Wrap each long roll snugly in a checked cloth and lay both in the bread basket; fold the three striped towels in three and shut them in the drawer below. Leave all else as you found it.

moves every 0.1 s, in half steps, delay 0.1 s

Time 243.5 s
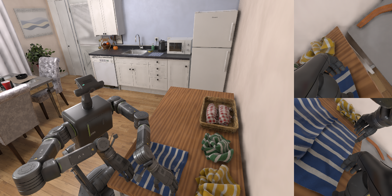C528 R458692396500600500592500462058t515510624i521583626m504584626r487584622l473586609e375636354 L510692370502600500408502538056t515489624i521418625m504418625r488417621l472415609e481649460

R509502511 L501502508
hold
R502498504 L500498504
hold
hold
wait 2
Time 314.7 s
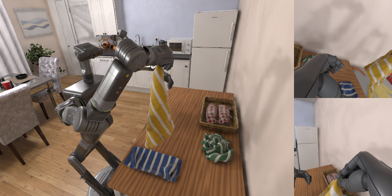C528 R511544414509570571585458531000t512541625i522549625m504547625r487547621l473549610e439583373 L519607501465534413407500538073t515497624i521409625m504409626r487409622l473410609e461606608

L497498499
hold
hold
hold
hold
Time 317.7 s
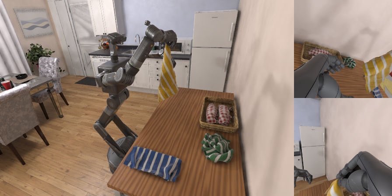C528 R533544528509570571586458530000t512541625i522549625m504547625r487547621l473549610e461583487 L541607615464534413408500538073t515497624i521409625m504409626r487409622l473410609e484606722

B491543500
B493538500
B494534499
B494528499
B495521500
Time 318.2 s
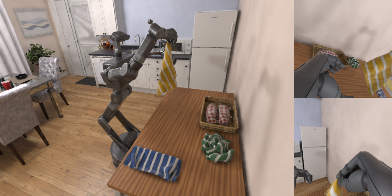C528 R537545548509570571586458530000t512541625i522549625m504547625r487547621l473549610e465583507 L546607634464534413408500538073t515497624i521409625m504409626r487409622l473410609e488606742

B497515500
B498510500
hold
hold
hold
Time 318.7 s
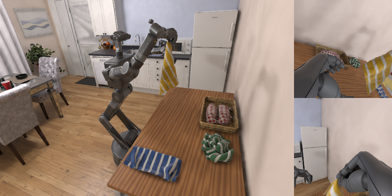C528 R537545552509570571586458530000t512541625i522549625m504547625r487547621l473549610e465583511 L546607639464534413408500538073t515497624i521409625m504409626r487409622l473410609e489606747

hold
hold
hold
hold
hold
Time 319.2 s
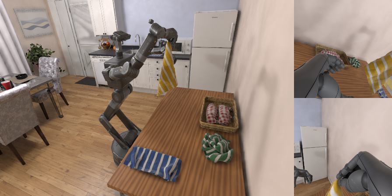C528 R538544552509570571586458530000t512541625i522549625m504547625r487547621l473549610e466583512 L546607639464534413408500538073t515497624i521409625m504409626r487409622l473410609e489606747

hold
hold
hold
hold
hold
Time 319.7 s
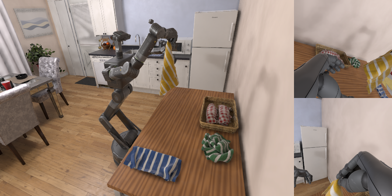C528 R537545552509570571586458530000t512541625i522549625m504547625r487547621l473549610e466583512 L546607639464534413408500538073t515497624i521409625m504409626r487409622l473410609e489606747

hold
hold
hold
hold
hold
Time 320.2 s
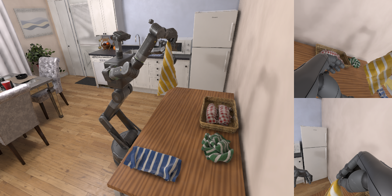C528 R537545552509570571586458530000t512541625i522549625m504547625r487547621l473549610e466583512 L546607639464534413408500538073t515497624i521409625m504409626r487409622l473410609e489606747

hold
hold
hold
hold
hold
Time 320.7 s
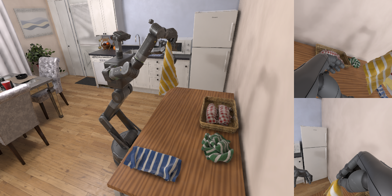C528 R537545552509570571586458530000t512541625i522549625m504547625r487547621l473549610e466583512 L546607639464534413408500538073t515497624i521409625m504409626r487409622l473410609e489606747

hold
hold
hold
hold
hold
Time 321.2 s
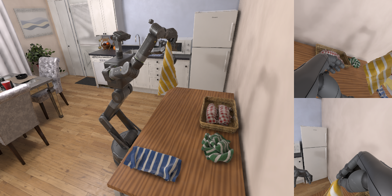C528 R537545552509570571586458530000t512541625i522549625m504547625r487547621l473549610e466583512 L546607639464534413408500538073t515497624i521409625m504409626r487409622l473410609e489606747

hold
hold
hold
hold
hold
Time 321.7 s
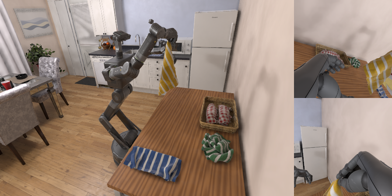C528 R537545552509570571586458530000t512541625i522549625m504547625r487547621l473549610e466583512 L546607639464534413408500538073t515497624i521409625m504409626r487409622l473410609e489606747

hold
hold
hold
hold
hold
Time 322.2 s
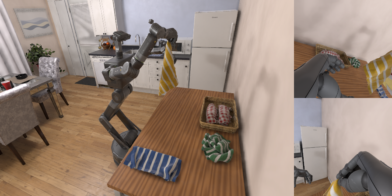C528 R537545552509570571586458530000t512541625i522549625m504547625r487547621l473549610e466583512 L546607639464534413408500538073t515497624i521409625m504409626r487409622l473410609e489606747

hold
hold
hold
R493500499500496500500 L500502485498506501500t500497500i500502500m500503500r500502500l499499500
R491502499500492500500 L504508468497512503500t500494500i500504500m500501499
R489504500500488500500 L507516449495518504500t500498500i500502500m500502500
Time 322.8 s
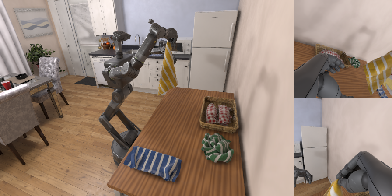C528 R537545552508570571585458532000t512541625i522549625m504547625r487547621l473549610e466583512 L546608637462533414409500541070t515496624i521410625m504411626r488410622l473410609e492608745

R487504499502486499500 L509520440495520504500r500501500
R484506498500484500500 L509522433493522505500
R482506499500484500500 L508520431494524507500
R483504501500484500500 L509518433494524507500
R483504501502484499500 L509518433493524505500
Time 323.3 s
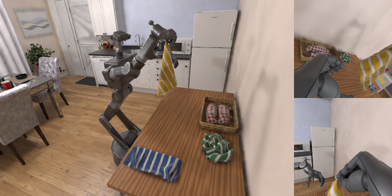C528 R534546553499570572581458542000t512541625i522549625m504547625r487547621l473549610e468584513 L549613623444527421418497557068t515494624i521412625m504412626r488411622l472409609e509619733

R484504503500482500500 L507520434493522505500
R483506501500482500500 L507520434493522505500
R482504503500482500500 L507520434493522505500
R481506502500484500500 L509520435493522505500e547528421
R482506503500484500500 L509520433493522505500
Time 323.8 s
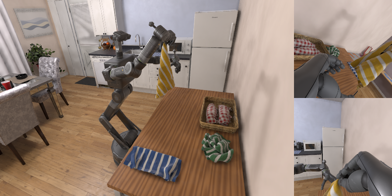C528 R530548553489569571574458553000t512541625i522549625m504547625r487547621l473549610e470584515 L551618607429519433431498572068t515494624i521412625m504412626r488411622l472409609e522629715

R483506501500484500500 L509518433493524505500
R484504503500484500500 L507520434494524507500
R482504503500484500500 L507520436496522506500
R484504503500486500500 L506518439495520504500
R486504502500486500500 L505516446495518504500
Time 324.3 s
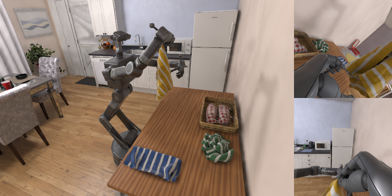C528 R526550554479569569566458562000t512542624i522549625m504547625r487547621l473549610e471584517 L553623591415512448447498585068t515494624i521412625m504412626r488411622l472409609e531634692

R486502504500488500500 L503512455495516504500
R488502503500492500500 L502508469496512502500e506512439
L499504483498506501500
hold
hold
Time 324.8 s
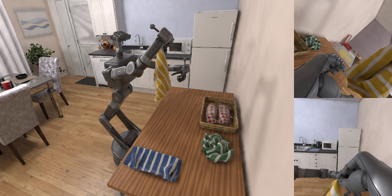C528 R524551554474569567561458567000t512542624i522549625m504547626r487547621l473549610e472584518 L554626582410509457457500590068t515494624i521412625m504412626r488411622l472409609e532637680

hold
hold
hold
R498498501
R499498503 L501498502
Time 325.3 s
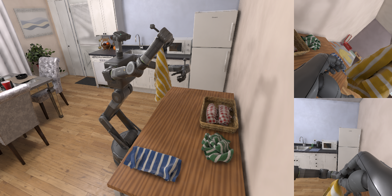C528 R524551554474569567561458567000t512542624i522549625m504547626r487547621l473549610e472584518 L554626583410509457457500590068t515494624i521412625m504412626r488411622l472409609e532637680

hold
hold
hold
hold
hold
